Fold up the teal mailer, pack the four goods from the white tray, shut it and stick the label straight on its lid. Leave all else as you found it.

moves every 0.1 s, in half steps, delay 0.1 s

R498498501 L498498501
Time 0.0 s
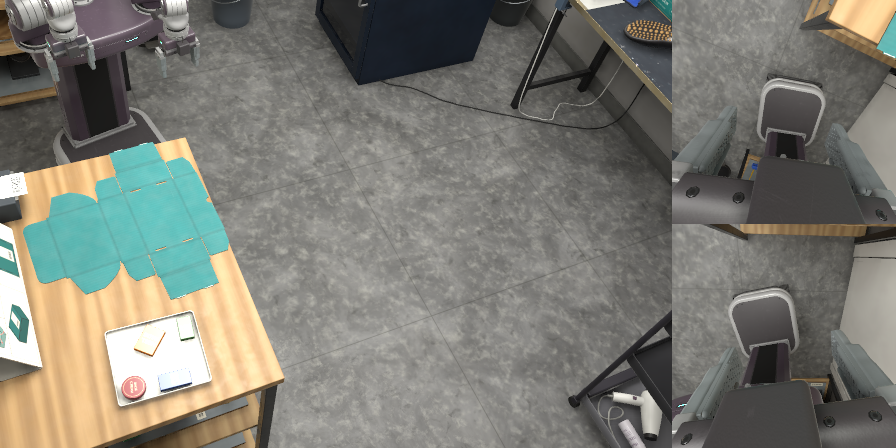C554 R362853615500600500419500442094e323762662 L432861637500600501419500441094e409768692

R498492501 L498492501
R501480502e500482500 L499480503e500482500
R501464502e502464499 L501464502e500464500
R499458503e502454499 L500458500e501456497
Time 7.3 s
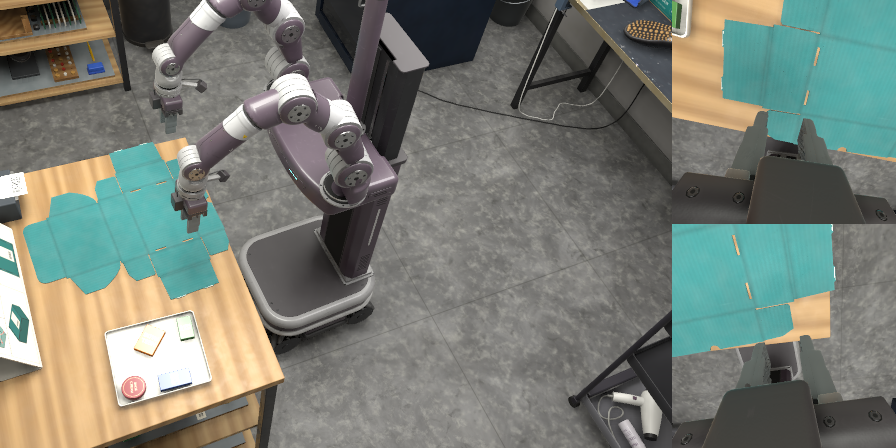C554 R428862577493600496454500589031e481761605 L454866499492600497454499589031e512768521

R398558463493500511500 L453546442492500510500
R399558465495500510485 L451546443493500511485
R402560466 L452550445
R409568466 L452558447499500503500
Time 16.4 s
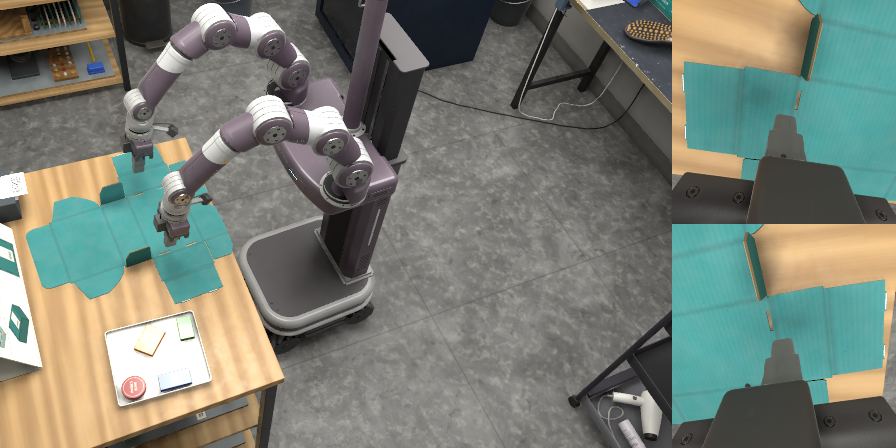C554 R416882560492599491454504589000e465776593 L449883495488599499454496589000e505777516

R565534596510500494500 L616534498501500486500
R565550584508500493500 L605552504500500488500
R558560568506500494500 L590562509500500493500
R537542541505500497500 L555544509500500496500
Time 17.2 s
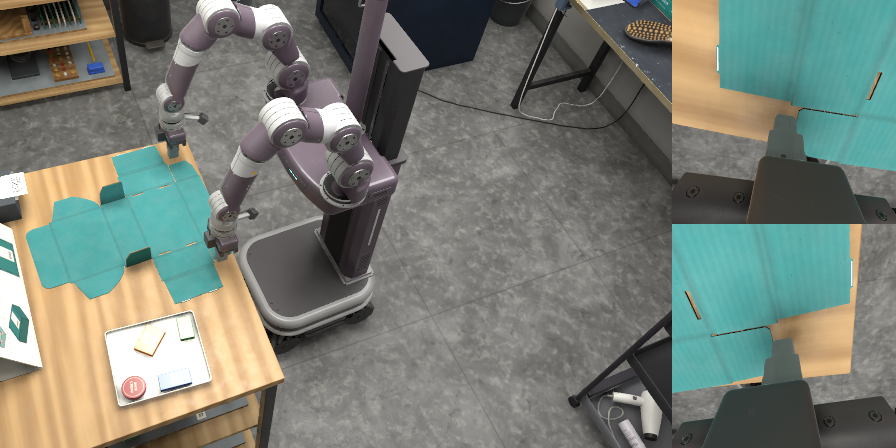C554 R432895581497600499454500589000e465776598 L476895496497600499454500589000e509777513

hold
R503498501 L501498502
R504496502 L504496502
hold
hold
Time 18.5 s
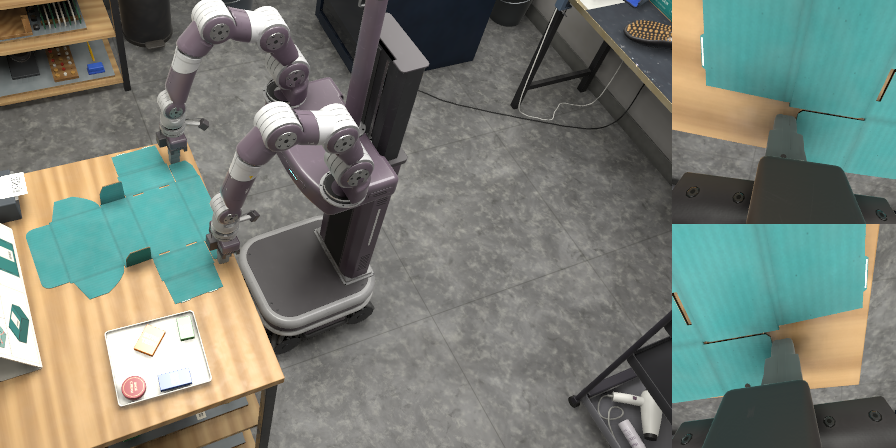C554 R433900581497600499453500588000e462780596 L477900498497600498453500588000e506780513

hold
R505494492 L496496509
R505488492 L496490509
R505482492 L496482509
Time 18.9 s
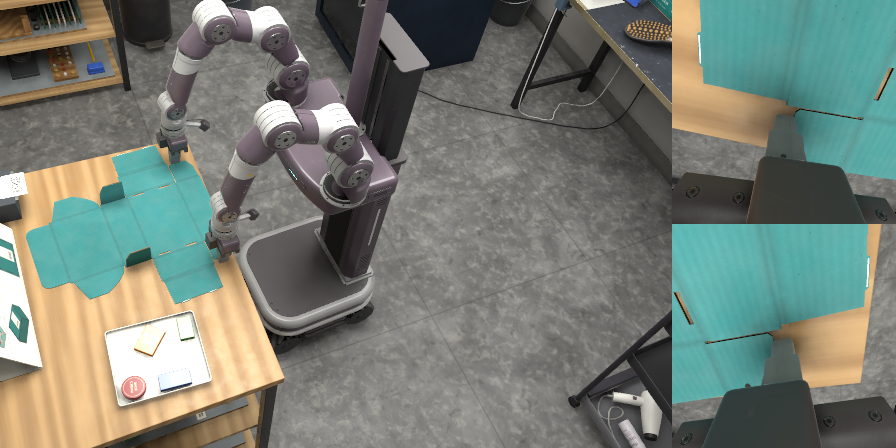C554 R432900580497600500453498588000e463780595 L477900499498600497453501588000e506780514

R508480493 L496478509
R508478490 L496476512
R508474490 L496474512
R511470487 L493470516
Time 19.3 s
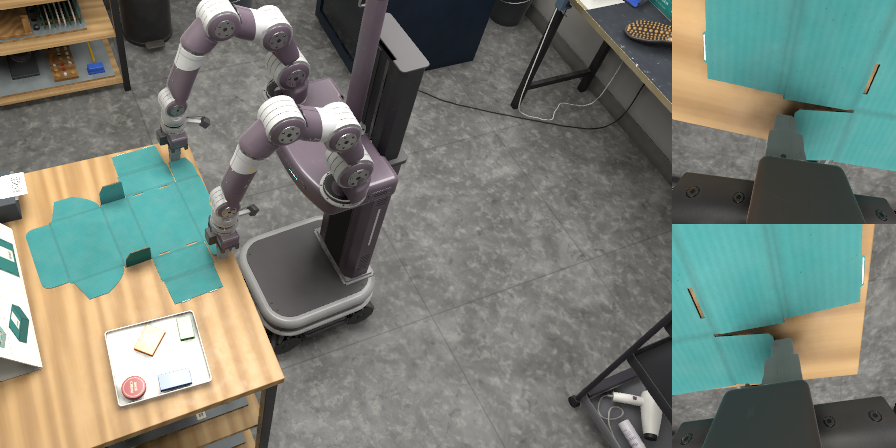C554 R433896580496600500453498588000e465777596 L477896500498600498453501588000e508777515

R510470485 L493470516
R502486499493500497500 L499486503507500503500
R492506514491500496500 L508506486509500504500
R489524521491500496500 L513524478510502505500
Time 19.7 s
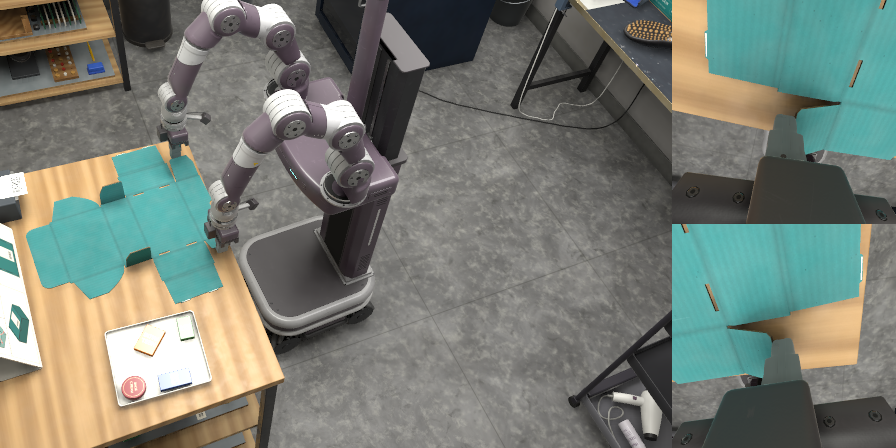C554 R433892579498600497454502589000e467775598 L476893500497600501453498588000e510775515

R493532519490498495500 L513532483509502506500
R499532510489500493500 L508532493511500507500
R503524501487500494500 L499524503514500508500
R506510491491500496500 L496510509
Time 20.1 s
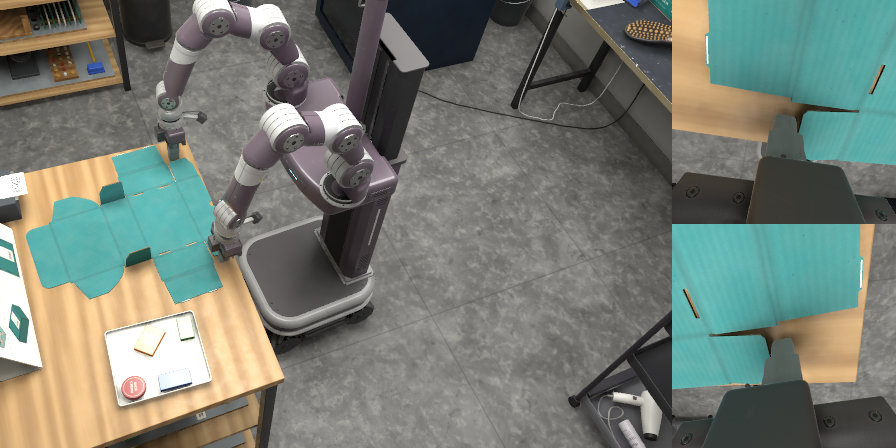C554 R432898582502599490454510588000e462779600 L478898498493599508453489588000e510779510

R509496488 L494496513504500502500
R509482488 L495482515
R509472488 L495472515
R512464481 L492464521
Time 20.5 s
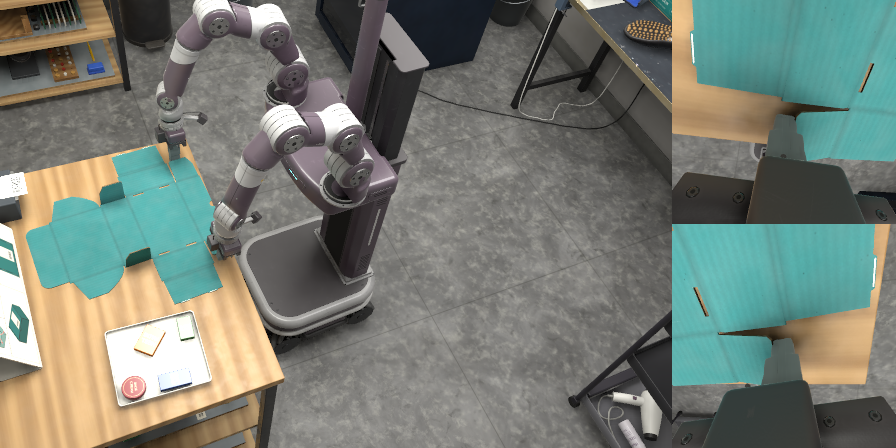C554 R433897579503599487454513588000e462779600 L476897500491599511453486587000e510779510

R517460474 L487460529
R524460462 L480460540
R528464453 L476464549
R530474445 L470472558
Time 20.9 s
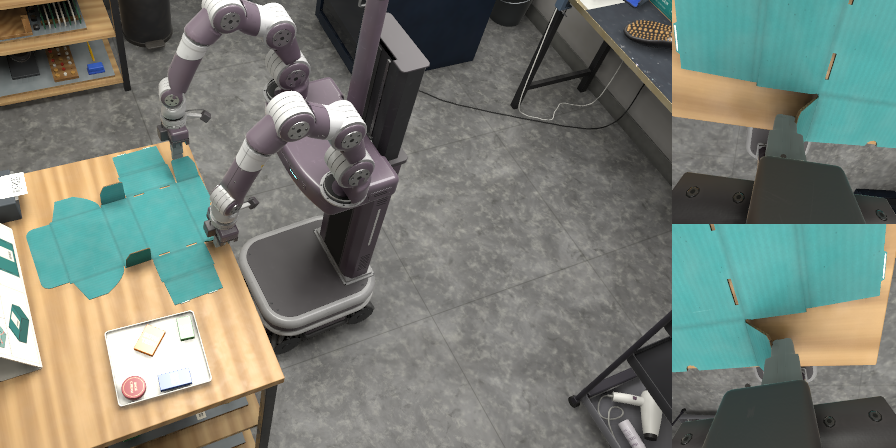C554 R437888572503599487454513588000e470773598 L472888507491599511454486587000e512773517

R535482442 L470482563
R536500441 L468500564
R534516440497500499500 L467516562
R529532447496500498500 L472532554504500502500
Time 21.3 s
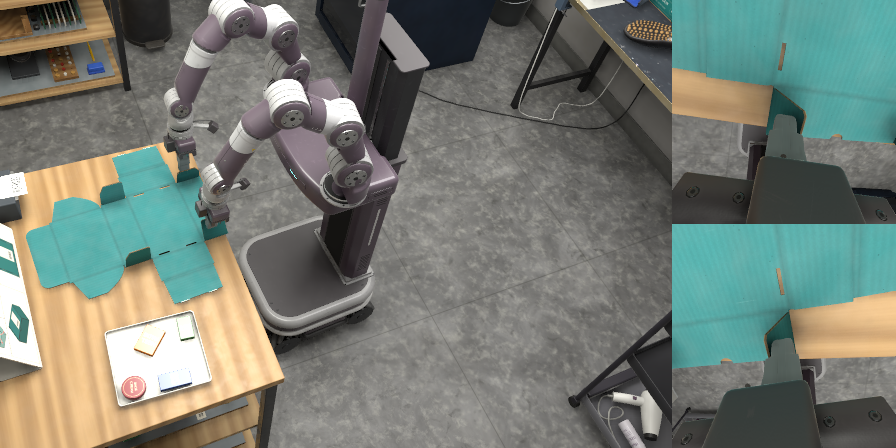C554 R444888559503599487454513588000e473773591 L466888520491599510454487588000e508773524

R523542458493500497500 L478542544505500504500
R517548474 L487550529505500504500
R510542485495500499500 L493542516505500504500
R506496491 L496494509
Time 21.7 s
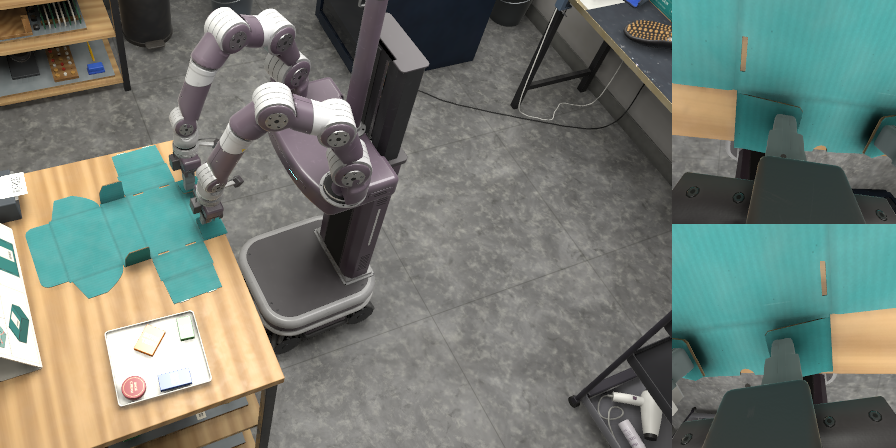C554 R448897552505599484454516587000e471779585 L462898527490599513454483587000e502780526

R504444495 L499444505
R501424506503500501500 L505426497497500499500
R491432520507500503500 L512432481493500497500
R462448537510500505500 L510446447489500493500
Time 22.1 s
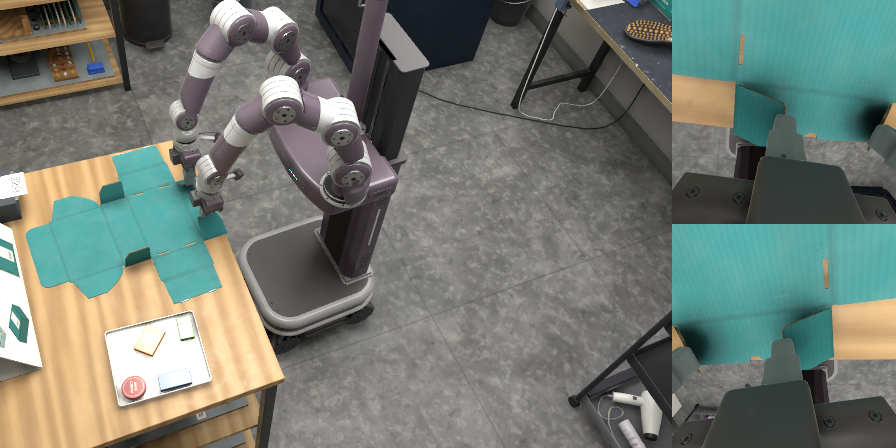C554 R447885553504599485454515587000e476772590 L463885526490599512454485587000e509772527

R436462553514500508500 L509462418485500490500
R421476559516500507500 L507476400485500490500
R419488563514500508500 L510488396486500492500
R420500565511500507500 L511500395488500496500
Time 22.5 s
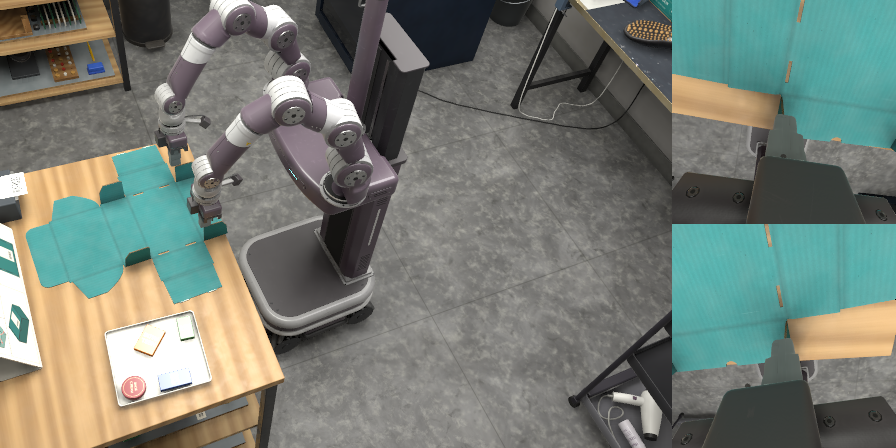C554 R434880563500600494453506588000e474770594 L464880510495600504454494588000e511770523

R420510565508500505500 L511510395491500496500
R421518567507500503500 L513518394
R418524566 L511524395
R422530564 L512530399
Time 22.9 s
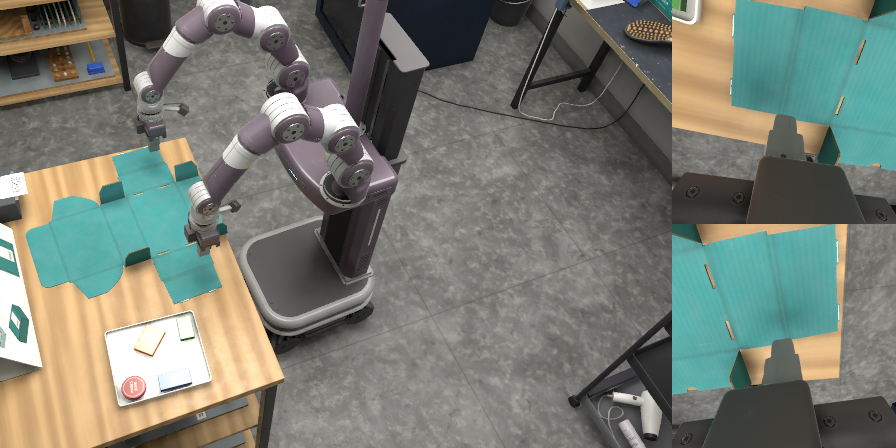C554 R418882577498600498453500588000e465774598 L465883488497600500453499589000e510774513

R425536562 L512536404
R433548555 L511548414
R443554544 L506556429497500499500
R467538527 L504540456
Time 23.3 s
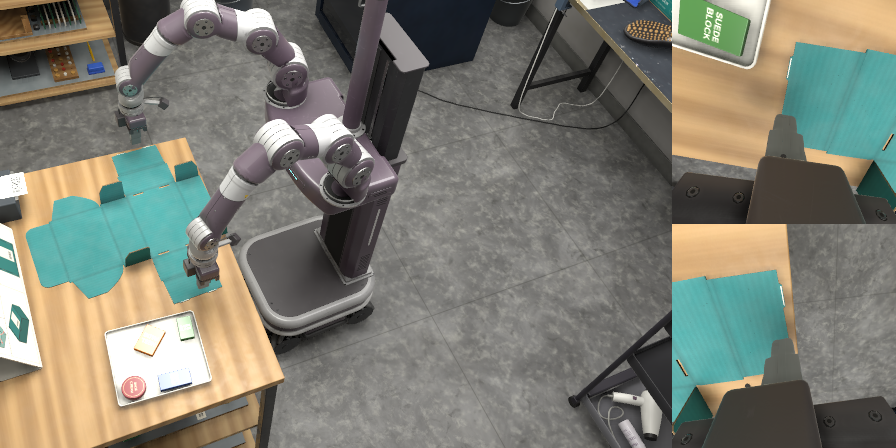C554 R403891588498600499453500588000e454783603 L467891470497600500454499589000e507782501

R488516512
hold
hold
hold
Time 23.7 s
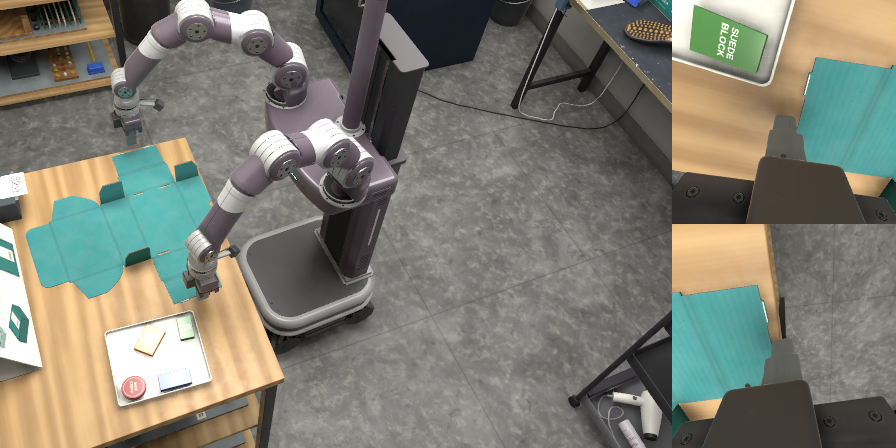C554 R400895591497600499453500588000e450787604 L467895466497600499453500589000e506786497

hold
R504514502 L496514500
R507526503500502500500 L491528501500502500500
R507528503 L494530501
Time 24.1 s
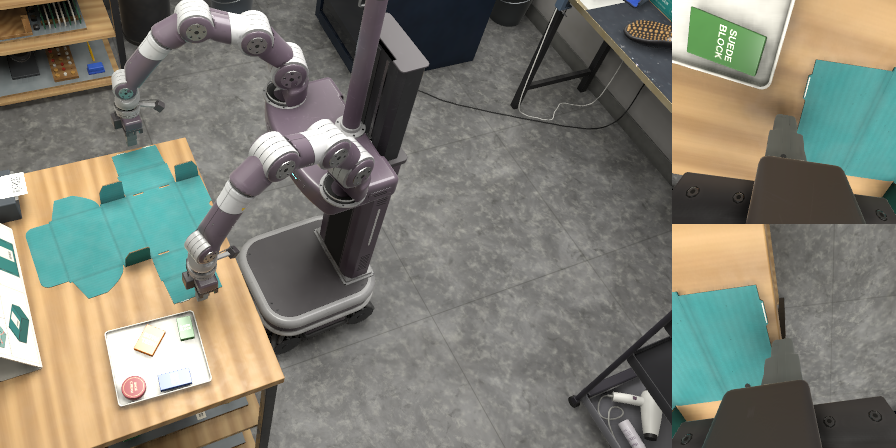C554 R401897591497600499453499588000e449788604 L466897466497600499454500589000e505787497

R504520500 L498520504
R506510491 L497510511
R511502484 L494500518
R509500488 L493500516
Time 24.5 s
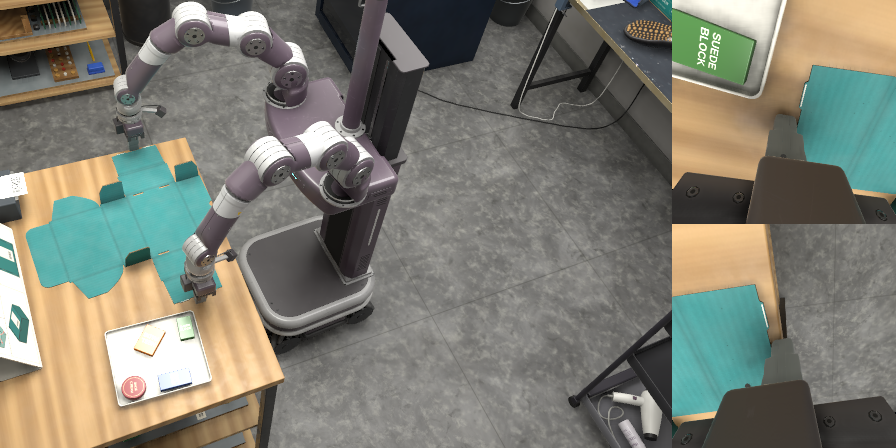C554 R402900589497600499454499589000e448790603 L465901468498600499454500589000e503790497

R506498494
R506494494 L498494508
R506486494497500499500 L498486508
R508480493 L498480508
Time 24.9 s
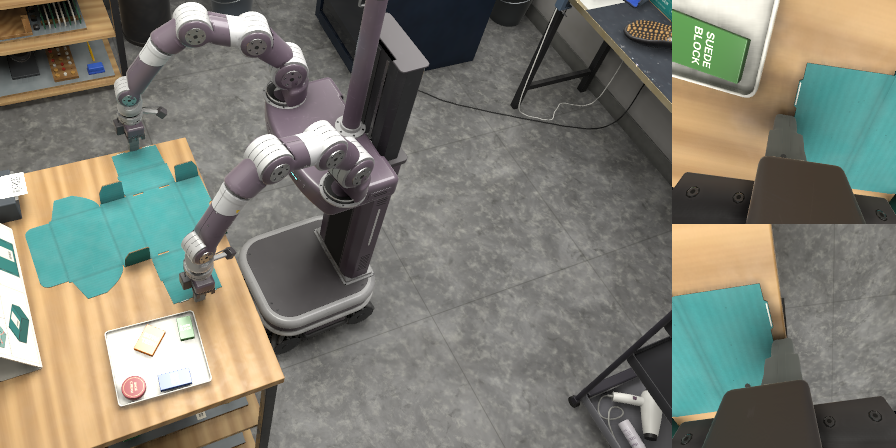C554 R402899589496600500454498589000e449789602 L465899468498600498454501589000e503789498

R508474490 L497476511
R509470488 L497470514
R510464485 L494464518
R514460480 L491460524
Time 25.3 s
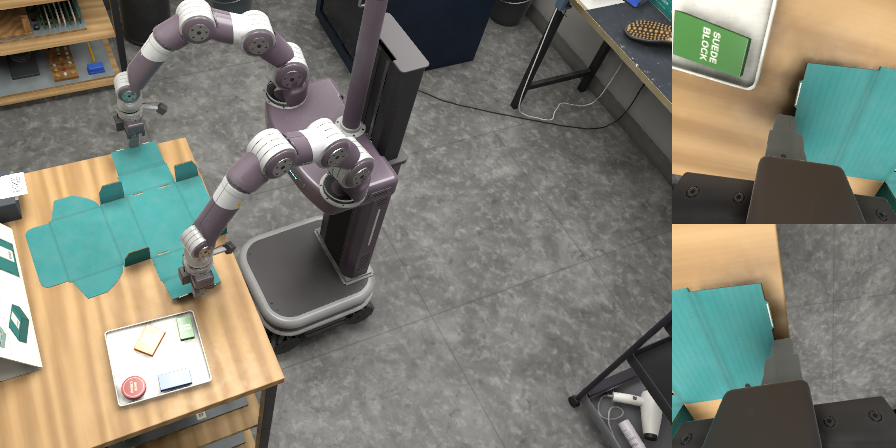C554 R402893588496600500454499589000e452785602 L464894469498600498454501589000e504786500

R514462477 L489460525502500503500
R503476498494500506500 L500476504499500510500
R490496522491500512500 L514498480495500515500
R485520530489500505500 L517520471502500511500
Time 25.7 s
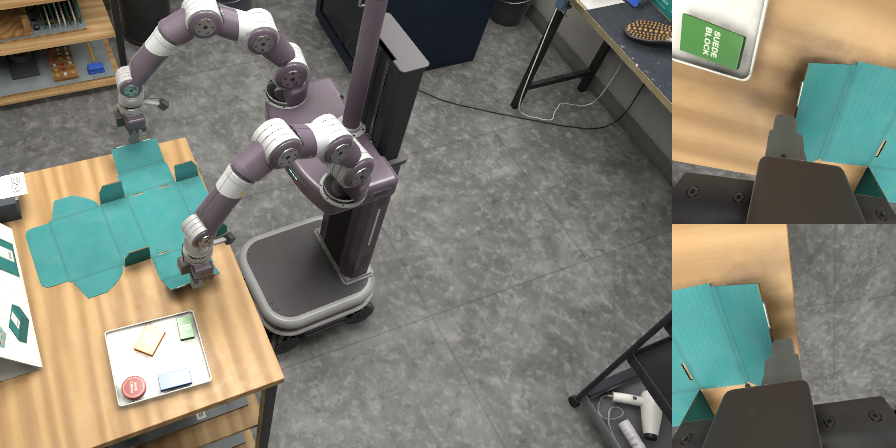C554 R403888587493600498454499589000e455782602 L463889470494600497454500589000e506782502

R489538525489498493500 L514538477512500504500
R495548510490498487500 L505548490516500500500
R501546497492500486500 L499548503516500500500
R508528490490500487500 L497528514516500504500
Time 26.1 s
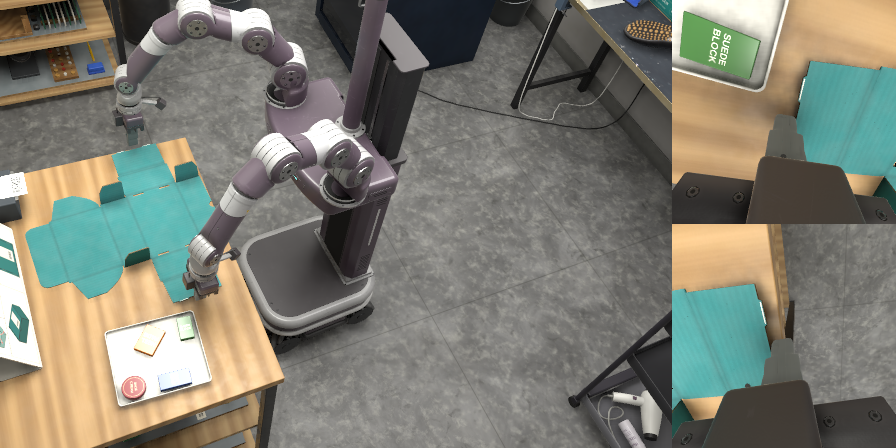C554 R401897590498600490454508588000e450787607 L465897467492600505454492589000e506787496

R512506486485500490500 L494506518517500509500
R511484484484500496500 L494484518512500509500
R515472482486502499500 L494472520508500509500
R518462475489502502500 L489460528505500511500
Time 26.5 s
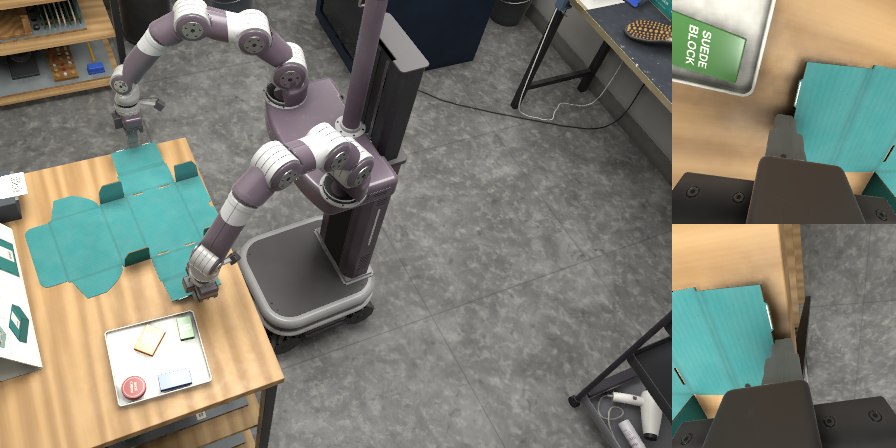C554 R402897588503598481455518587000e447790608 L464897469487598514455482587000e506790493

R523452468490500503500 L485452537503500512500
R530442454490502506500 L477442551501498513500
R536436443488502507500 L473436563501498513500
R536432436487502510500 L467430569501498513500
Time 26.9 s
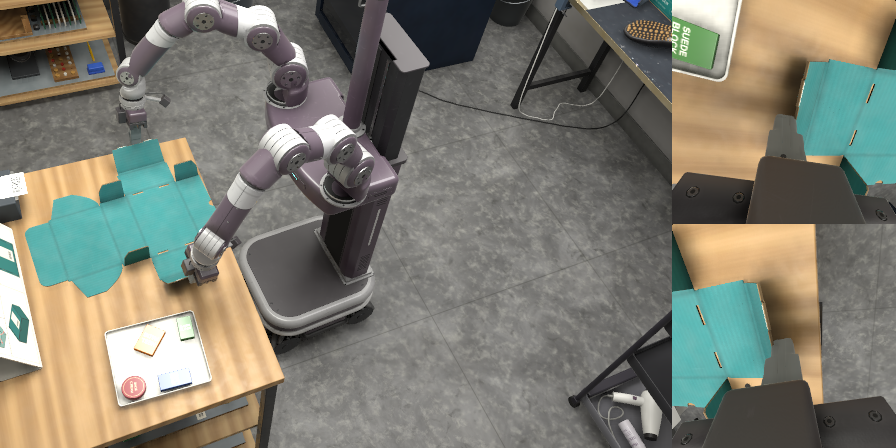C554 R406886581498597474455522587000e454782608 L460886476478596514455477586000e510782498

R540434431489502509500 L466432575501498513500
R544446426490502506500 L463444578500498512500
R543458425490502503500 L461458578502498511500
R537476431490502499500 L464476571505500509500
